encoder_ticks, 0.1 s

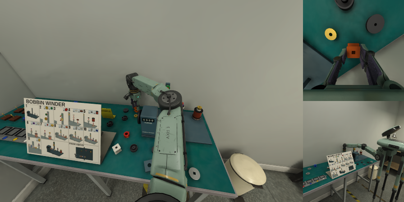R joints 9 103 -102 58 -74 86 -91, 852 222 38, 2 0 -100, 66 75 1, 35. Torso joints 607. Base. Camera 243 12 553, 80 11 -58, 14 -99 0
2149,3215,883,2713,1210,3024,1010,35,607,0,0,2048

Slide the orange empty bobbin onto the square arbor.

2149,3219,885,2712,1212,3028,1009,30,607,0,0,2048
